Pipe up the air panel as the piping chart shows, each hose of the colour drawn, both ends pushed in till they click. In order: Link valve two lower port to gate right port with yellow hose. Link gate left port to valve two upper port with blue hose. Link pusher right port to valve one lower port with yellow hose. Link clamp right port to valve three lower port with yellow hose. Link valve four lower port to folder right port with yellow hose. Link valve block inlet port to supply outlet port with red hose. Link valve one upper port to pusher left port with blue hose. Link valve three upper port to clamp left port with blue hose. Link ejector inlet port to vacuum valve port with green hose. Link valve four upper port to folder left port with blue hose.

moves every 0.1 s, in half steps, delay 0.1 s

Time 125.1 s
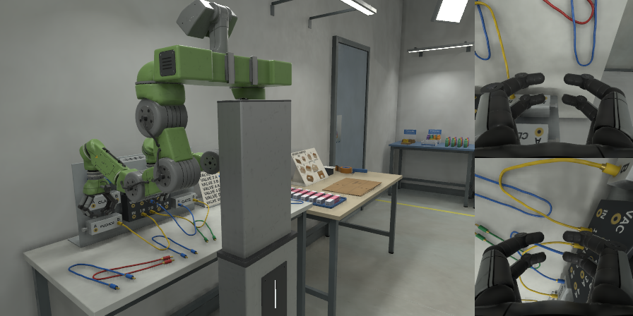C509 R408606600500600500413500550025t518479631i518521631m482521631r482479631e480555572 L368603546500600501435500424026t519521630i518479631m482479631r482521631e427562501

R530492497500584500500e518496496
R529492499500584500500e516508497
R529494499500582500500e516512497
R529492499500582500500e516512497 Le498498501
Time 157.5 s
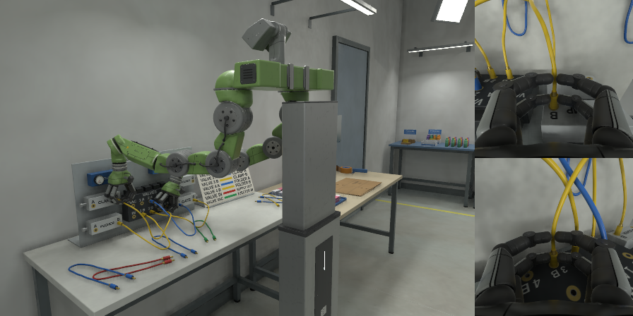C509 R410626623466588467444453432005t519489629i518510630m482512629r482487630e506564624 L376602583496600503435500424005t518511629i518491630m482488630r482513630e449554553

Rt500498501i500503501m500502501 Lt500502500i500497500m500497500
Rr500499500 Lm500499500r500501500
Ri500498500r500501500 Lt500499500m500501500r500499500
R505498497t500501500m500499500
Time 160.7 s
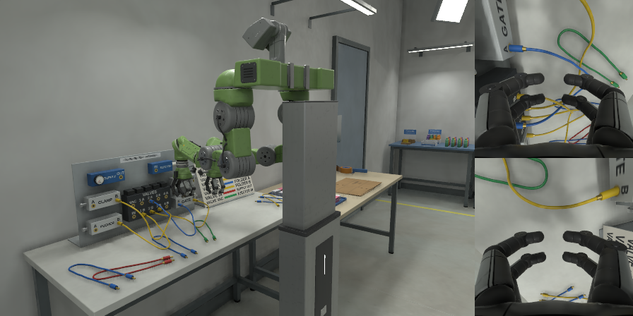C509 R472615661500600500455500589026t519479631i518521631m482521631r482479631e539559622 L436610631498600498582500443026t518521630i518479630m482479631r482521631e478551567

R579506548500580500500e538510500 L578520569504434498500e517500540
R579508548502580499500 L578520569504434500500
R581508547501580497500 L580520568504432500500
R581506547501580497500 L580518568504432500500
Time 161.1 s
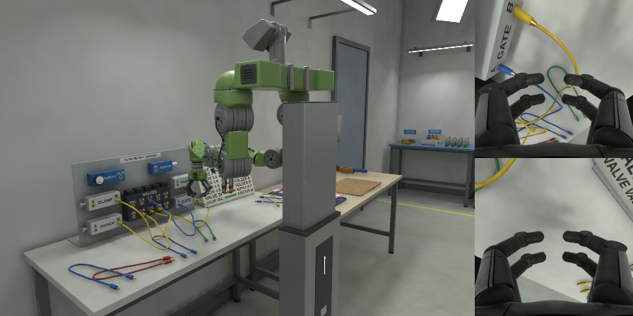C509 R491617673500600500520500598026t519479631i518521631m482521631r482479631e549561622 L454615649499600498600501494026t518521630i518479630m482479631r482521631e483549579

R581506547502582499500 L577518567502434499500
R581508547502582499500 L574518564502436499500
R572508543500572500500 L558514550503450501500
R556504533499554498500 L534508528503470501500
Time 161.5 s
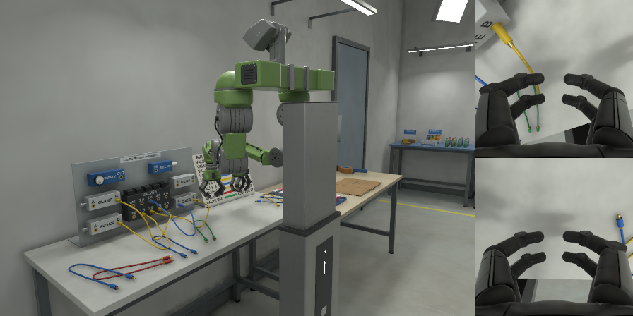C509 R506618682500600500567501574026t519479631i518521631m482521631r482479631e554560622 L469619661500600498593501536026t518521630i518479630m482479631r482521631e487546588

R532500516501532497500 L514502511504486500500
R512498503502514499500
L498496496502500499500
hold
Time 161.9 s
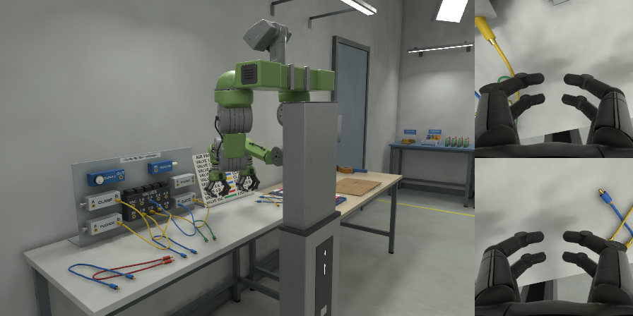C509 R514619688500600499585501553026t519479631i518521631m482521631r482479631e555559622 L473620666499600500587501549026t518521630i518479630m482479631r482521631e488545591

hold
L501500497
hold
R497500495
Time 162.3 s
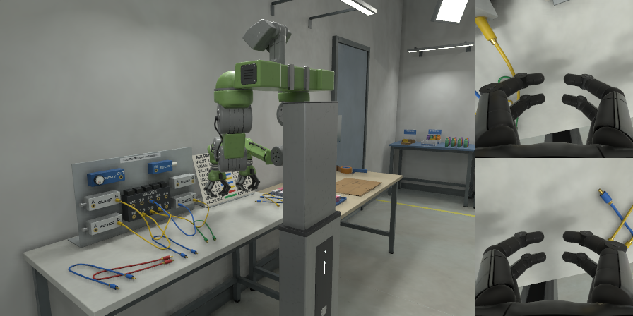C509 R514619688500600499585501553026t519479631i518521631m482521631r482479631e555559622 L473620666500600500587500549026t518521630i518479630m482479631r482521631e488545591

hold
hold
hold
hold
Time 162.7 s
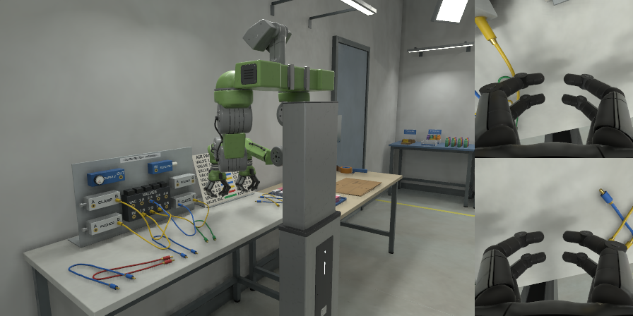C509 R513619687500600499585500553026t519479631i518521631m482521631r482479631e555559622 L473620666500600500587500549026t518521630i518479630m482479631r482521631e488545591

B500499499
B498494495
B495484489
R504498500 B491473482
